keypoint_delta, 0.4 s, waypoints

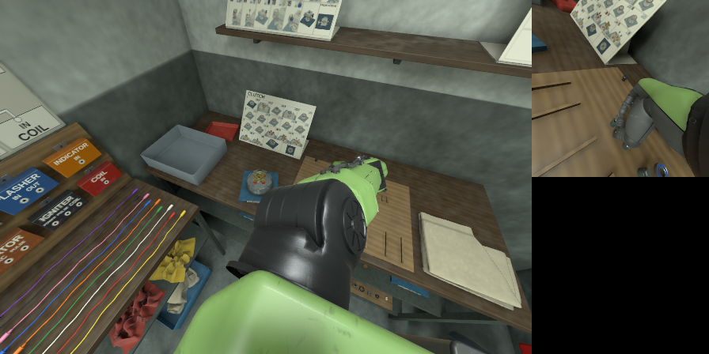R 347 734 567, -13 99 -3, -21 0 98, 1, tips 18 34 106, 19 57 108, 6 44 66, -10 41 59. Base. Head -66 52. Camera 774, 0 79 61, 100 0 0

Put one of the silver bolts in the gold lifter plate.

R490480504504500500501500490t500503499i501496498m500500500r500500500 B500500500
